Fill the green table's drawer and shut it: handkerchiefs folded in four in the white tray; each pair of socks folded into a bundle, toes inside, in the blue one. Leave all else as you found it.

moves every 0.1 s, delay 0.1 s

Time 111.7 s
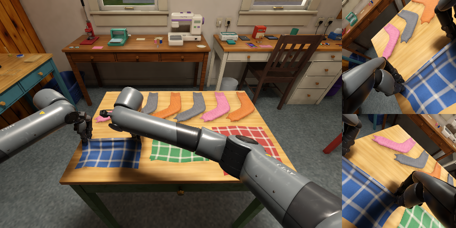C541 R463626364502595468494532595000t516540624i524552625m506551625r486542556e544582311 L414628363499595468496468405000t516464625i524450625m506451625r486457556e385570269 E495541

R501509512496500500500 L499509513496499501500t503480493
R500509511496500500500 L499508513496500501500
R500508511496500500500 L499507512497500500500
R500507511497500500500 L499506510497500500500
R501506509497500500500 L499506509497500500500
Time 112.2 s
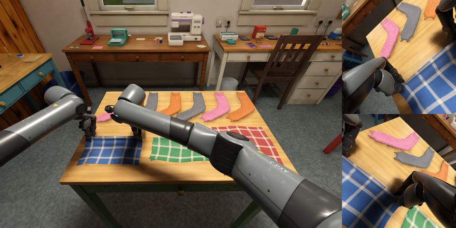C541 R463630370502592461494539592000t516540624i524553625m506551625r486542556e537579311 L413633369499592461496461408000t516464625i524450625m506451625r486457556e391572278 E495541

R501505508497500500500 L500506508497500500500
R501505507 L500504507498500501500
L500502504499500501500
R501501501500500500500
hold
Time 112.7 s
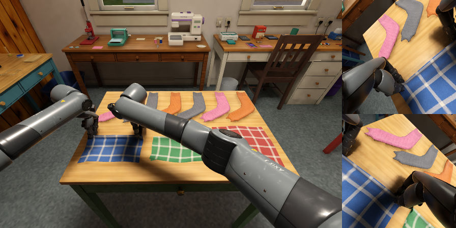C541 R463632373502591458494542591000t516540624i524553625m506551625r486542556e534576310 L414635372498591458497458409000t516464625i524450625m506451625r486457556e395573282 E495541

hold
R500500504 L499500504
R500500508 L499500508
R500500510 L500500511
R500501512 L500500512
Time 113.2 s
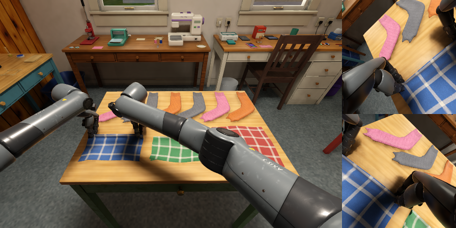C541 R463632375502591458494542591000t516540624i524553625m506551625r486542556e532575310 L413635374498591458497458409000t516464625i524450625m506451625r486457556e396573283 E495541

R500501513 L499499514
R500500513 L500499514
R500500510 L499500514
R501499506 L499500512
R501499503 L500499507
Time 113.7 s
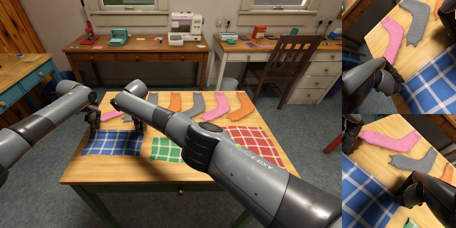C541 R463632381502591458494542591000t516540624i524553625m506551625r486542556e519567307 L413635382499591458496458410000t516464625i524450625m506451625r486457556e404572291 E495541

L500499503
hold
hold
R498500500500499499500t502517494m500493496e490488496 L499500501
R499499502t502510496i500495498m500499498r500500502e489484496 L499499502t502487495i500504498m500503497r500501502
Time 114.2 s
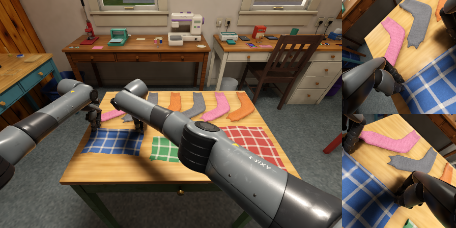C541 R463633381503591458493542590000t516540624i524553625m506551625r486542556e517565306 L413634383498591458497458409000t516464625i524450625m506451625r486457556e405571292 E495541

R501495505501501500500t501496499i501506500m500509500r500498506e494488499 L500499502t501500498i501490501m500491499r500503506e503496502
R502497503t500487500i501514500m500515500r500499507e501493500 L500499503t501509499i501485500m500484499r500501507
Rt500484500i501512499m500515500r500500507 L501498503t501511500i502484500m500483500r500500507
Rt500488500i501511499r500499505 Li501489499r500500506
Rt500495500i500504499 Li500495499m500496500
